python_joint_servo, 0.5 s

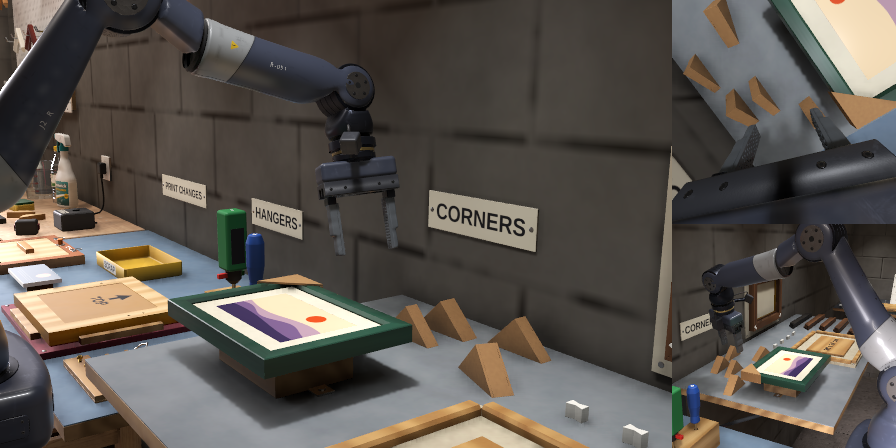R joints 8 43 62 -16 74 -73, 597 -134 1100, -1 -27 -96, -94 33 -8, 68. Torso joints 592. Base. Camera -21 -954 1323, 56 81 -19, 82 -57 0
arm.servo_j([0.136, 0.753, 1.086, -0.283, 1.286, -1.278])
arm.gripper.move(0.068)
torso.move(0.592)
base.move(0.000, 0.000, 0.000)

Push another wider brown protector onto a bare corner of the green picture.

arm.servo_j([0.086, 1.047, 0.746, -0.600, 1.323, -1.497])
arm.gripper.move(0.048)
